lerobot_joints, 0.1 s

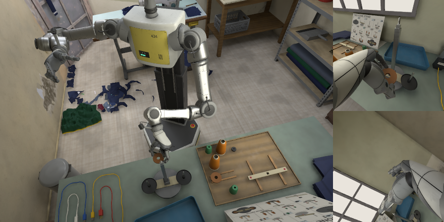R joints 26 79 -3 126 -104 22 -66, 532 -184 607, 23 97 8, 97 -22 -5, 104, tips 9 -10 133, 25 112 135, 7 113 135, -11 113 131. L joints 21 24 -42 113 -17 -106 130, 611 214 157, 56 -15 -81, -22 -97 2, 34, tips 14 -16 127, 17 -85 128, 7 -48 67, -11 -46 61. Torso joints 824. Base. Camera 965 495 1104, -54 -29 -79, -37 92 -9
{"right_j1.pos": 26.3, "right_j2.pos": 79.3, "right_j3.pos": -2.9, "right_j4.pos": 125.8, "right_j5.pos": -104.1, "right_j6.pos": 22.3, "right_j7.pos": -66.0, "right_grip.pos": 100, "right_thumb_x.pos": 8.8, "right_thumb_y.pos": -10.0, "right_thumb_z.pos": 133.1, "right_index_x.pos": 24.9, "right_index_y.pos": 112.2, "right_index_z.pos": 134.9, "right_middle_x.pos": 6.5, "right_middle_y.pos": 112.7, "right_middle_z.pos": 135.3, "right_ring_x.pos": -11.4, "right_ring_y.pos": 113.1, "right_ring_z.pos": 131.4, "left_j1.pos": 21.3, "left_j2.pos": 23.6, "left_j3.pos": -41.8, "left_j4.pos": 112.7, "left_j5.pos": -17.1, "left_j6.pos": -106.0, "left_j7.pos": 129.7, "left_grip.pos": 33, "left_thumb_x.pos": 13.6, "left_thumb_y.pos": -16.5, "left_thumb_z.pos": 127.1, "left_index_x.pos": 16.8, "left_index_y.pos": -84.6, "left_index_z.pos": 128.2, "left_middle_x.pos": 7.0, "left_middle_y.pos": -48.3, "left_middle_z.pos": 67.5, "left_ring_x.pos": -10.7, "left_ring_y.pos": -46.1, "left_ring_z.pos": 60.5, "t1.pos": 823.7, "forward.pos": 0.0, "left.pos": 0.0, "turn_left.pos": 0.0}

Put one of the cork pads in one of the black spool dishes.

{"right_j1.pos": 26.4, "right_j2.pos": 79.2, "right_j3.pos": -2.9, "right_j4.pos": 125.8, "right_j5.pos": -104.3, "right_j6.pos": 22.4, "right_j7.pos": -65.9, "right_grip.pos": 100, "right_thumb_x.pos": 8.8, "right_thumb_y.pos": -9.9, "right_thumb_z.pos": 133.1, "right_index_x.pos": 24.9, "right_index_y.pos": 112.2, "right_index_z.pos": 134.9, "right_middle_x.pos": 6.5, "right_middle_y.pos": 112.7, "right_middle_z.pos": 135.4, "right_ring_x.pos": -11.4, "right_ring_y.pos": 113.0, "right_ring_z.pos": 131.4, "left_j1.pos": 27.8, "left_j2.pos": 18.1, "left_j3.pos": -41.5, "left_j4.pos": 102.0, "left_j5.pos": -16.7, "left_j6.pos": -107.1, "left_j7.pos": 132.8, "left_grip.pos": 18, "left_thumb_x.pos": 13.5, "left_thumb_y.pos": -23.3, "left_thumb_z.pos": 127.0, "left_index_x.pos": 16.9, "left_index_y.pos": -77.8, "left_index_z.pos": 128.0, "left_middle_x.pos": 7.0, "left_middle_y.pos": -48.3, "left_middle_z.pos": 67.4, "left_ring_x.pos": -10.7, "left_ring_y.pos": -45.6, "left_ring_z.pos": 60.4, "t1.pos": 823.7, "forward.pos": -0.1, "left.pos": 0.0, "turn_left.pos": 0.0}
